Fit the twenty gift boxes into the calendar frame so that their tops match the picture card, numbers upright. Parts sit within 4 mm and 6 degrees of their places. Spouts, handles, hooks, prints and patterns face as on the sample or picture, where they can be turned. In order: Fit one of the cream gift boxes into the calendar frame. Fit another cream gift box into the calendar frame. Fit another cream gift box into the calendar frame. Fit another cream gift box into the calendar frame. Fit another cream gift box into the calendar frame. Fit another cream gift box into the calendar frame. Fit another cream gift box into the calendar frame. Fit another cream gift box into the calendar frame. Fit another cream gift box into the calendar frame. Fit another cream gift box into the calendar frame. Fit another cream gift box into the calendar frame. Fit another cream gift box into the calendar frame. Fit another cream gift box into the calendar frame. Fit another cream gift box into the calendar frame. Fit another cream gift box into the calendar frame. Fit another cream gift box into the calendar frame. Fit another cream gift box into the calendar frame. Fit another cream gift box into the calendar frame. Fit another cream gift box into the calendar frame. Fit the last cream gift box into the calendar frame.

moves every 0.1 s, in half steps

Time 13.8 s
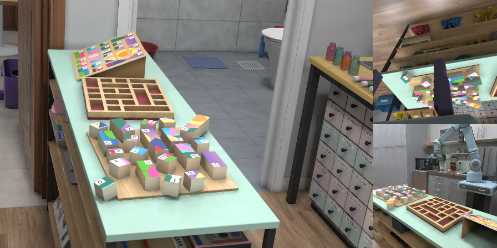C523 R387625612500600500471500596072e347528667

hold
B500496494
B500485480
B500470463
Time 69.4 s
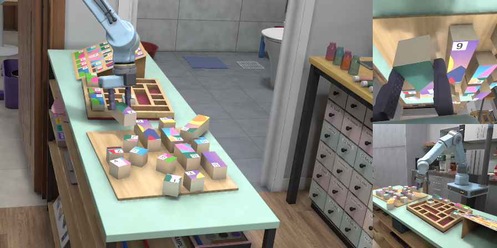C523 R473672678513597480585500552039e405571699

R505490580500472500500
R507498601500466500500
R508500612500462500500
R508500616499460498500
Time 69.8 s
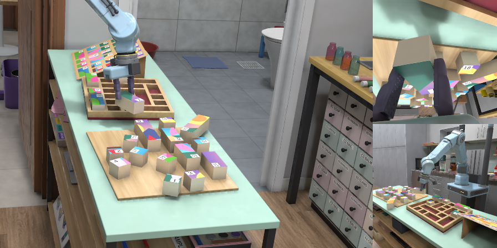C523 R475671698517597483570500572039e401571705

R506500617500460500500
R504498618500462500500
R505500620500462500500
R503500621500460500500
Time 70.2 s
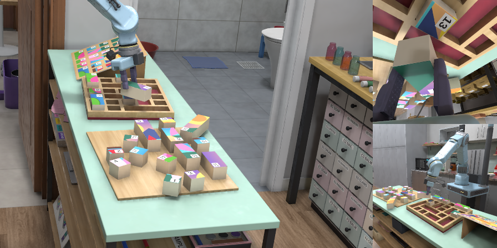C523 R475671724521597489546500589039e399575713

R501500622500458500500
R499500621502460499500
R499500621502462499500
R498500619499462498500
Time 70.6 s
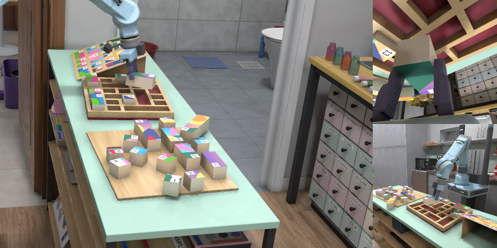C523 R475671751524597496517500599039e399582721

R498498619499460498500
R497498617500462500500
R494502607502466499500
R495510587502472499500
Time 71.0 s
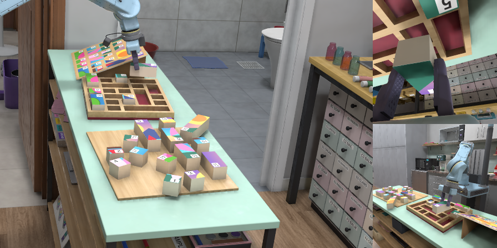C523 R474671776524597503488500599039e400594729

R497520557500480500500
R501530529500490500500
R501536511
R501526502
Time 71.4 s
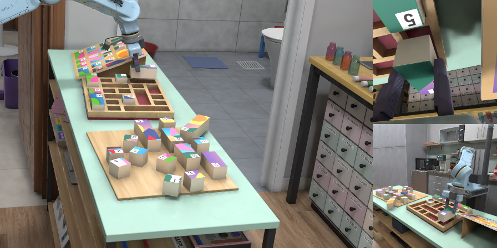C523 R474677784524597505479500598039e402603732

R500516500
hold
hold
hold
R499500498
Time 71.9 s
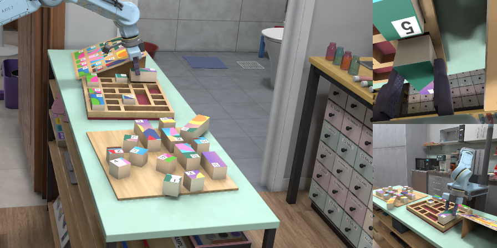C523 R473679785524597505479500598039e402604732

hold
hold
R502500499500498500500
R504502498
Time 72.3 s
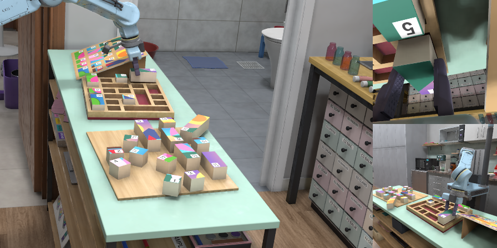C523 R473679784524597505479500598039e402604732

hold
R500502500
R500504500
R500508500
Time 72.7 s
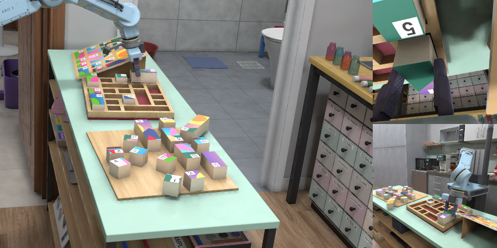C523 R474680784524597505479500598039e402605732

R500510500
R499510498
R499510498
R500510500
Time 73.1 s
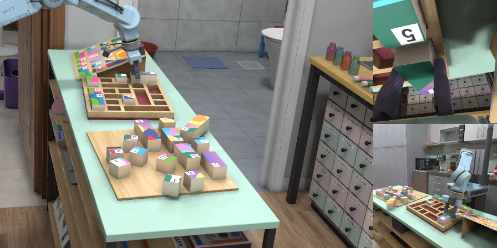C523 R474682784524597505479500598039e403605732

R501512502
R500510500
R500508500
R500506500500500500510
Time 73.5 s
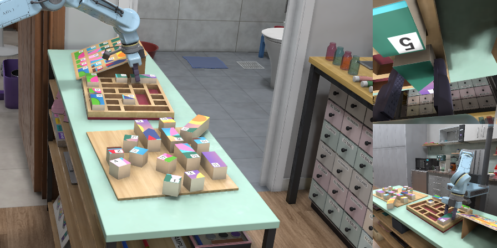C523 R474685784524597505479500598039e403607732

hold
hold
hold
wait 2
R498492501
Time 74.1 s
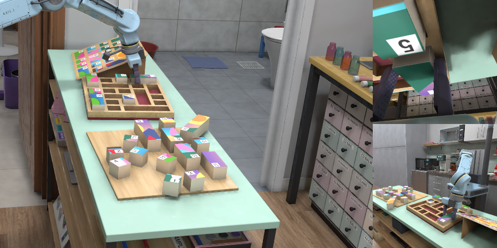C523 R474685784524597505479500598049e403607732

R500482500
R500462496
R504448485
R507450459500502500500
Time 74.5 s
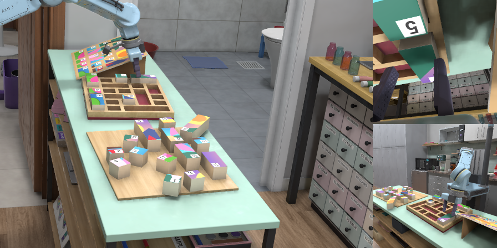C523 R474678783524597505479500598049e402602731

R513464431500506500500
R519482402500508500500
R522494385500506500500
R526500374500506500500
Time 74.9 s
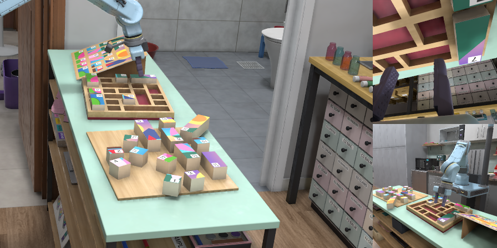C523 R478673763524597504483500599049e404589721

R524500371500508500500
R523500373500508500500
R523500373500508500500
R525500372500508500500
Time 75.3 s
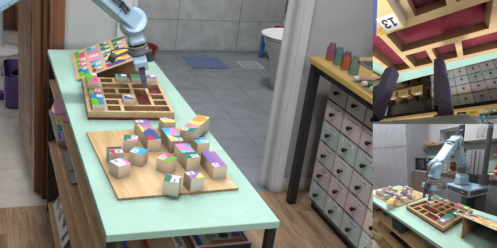C523 R484673735524597503489499599049e408580707

R525498372498508501500
R524500371498508501500
R523500373500508500500
R524500375500508500500
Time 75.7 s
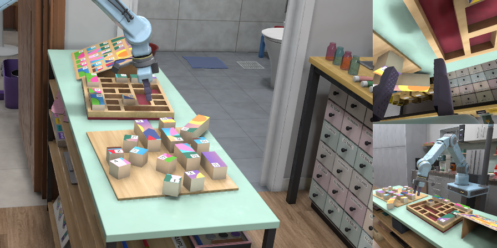C523 R489673707524597502495500600049e412576691

R526500374500508500500
R524500375500508500500
R524500371500508500500
R524500371500508500500
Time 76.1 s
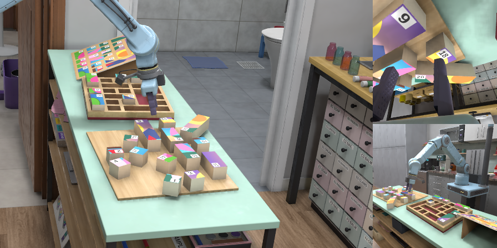C523 R495673679525597500501500600049e416576675

R523500373500508500500
R524500375500508500500
R525500372500508500500
R523500373500508500500e514526438
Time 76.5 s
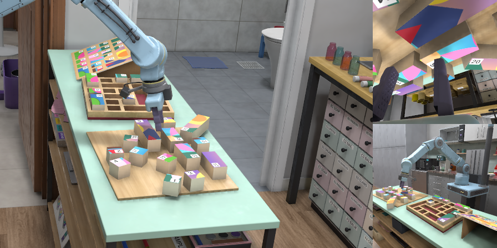C523 R500673651524597499507500600049e420579658

R524500375499508498500e514530438
R524502375499508498500
R524500371500508500500
R524500375500508500500
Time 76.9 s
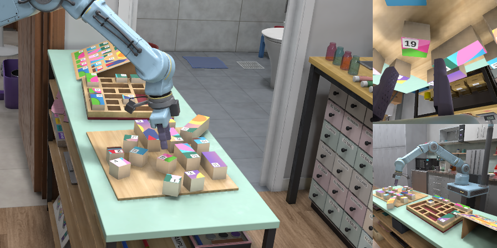C523 R506673623524597497513500599049e423587644

R523502378500506500500
R519504393500506500500
R515508413500506500500
R510518448
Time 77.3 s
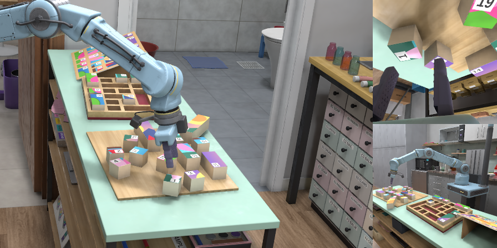C523 R510674600524597496518499598049e425601630

R506526475
R503520492499502498500
R501512497
hold
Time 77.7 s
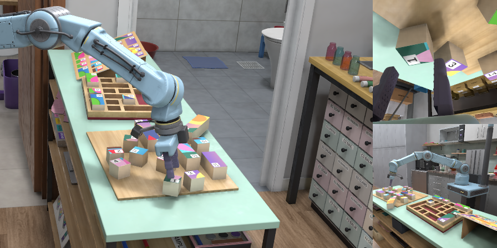C523 R511678596524597496519500598049e426605628

hold
hold
R502508499
R503516496498500501500
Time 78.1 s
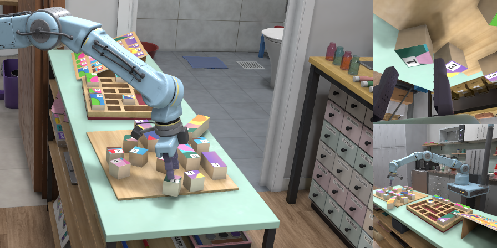C523 R511679596524597495519500598049e426606628

R503524496
R502524499
R499524498
R498520496500500500492
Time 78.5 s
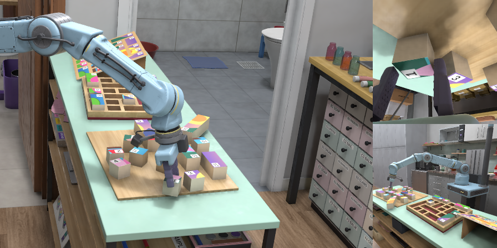C523 R511684596524597495519501598048e427609628

R498512496
R500504496500500500489
hold
hold
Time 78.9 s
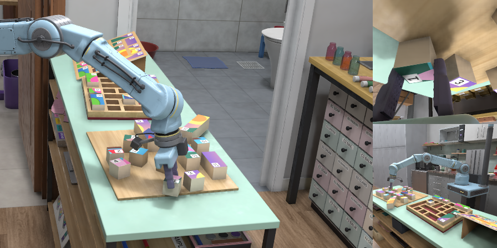C523 R511685595524597495519501598039e427610627

hold
R500500500500500500494
hold
R500498500
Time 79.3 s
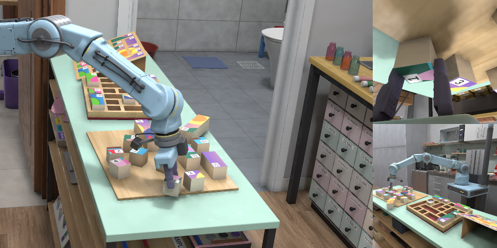C523 R511685595524597495519501598038e427610627

R500492500
R500480500
R500458500
R499440503500498500500
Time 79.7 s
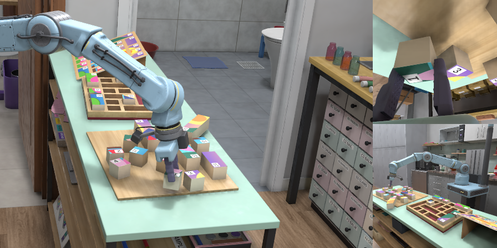C523 R511679595524597495519501598038e427608628

R497440512500496500500
R495454527500490500500
R490474556500480500500
R483488584500472500500
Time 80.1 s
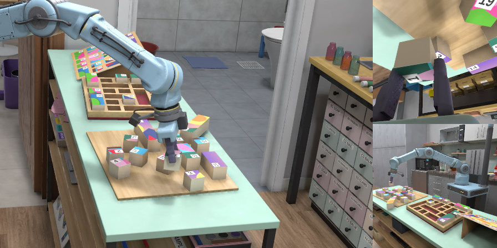C523 R509671604525597498507501600038e424598631

R479496608500464500500
R476500616500460500500
R474500624500458500500
R472498625501458502500
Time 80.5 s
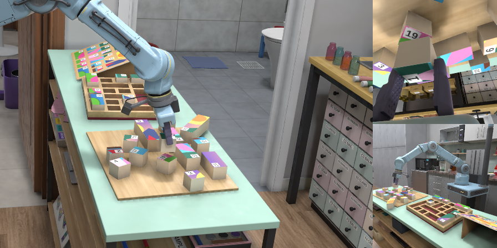C523 R504671630525597505478501597038e420585639

R470500621501458502500
R469500620500458500500
R469498620500460500500
R467498620500460500500
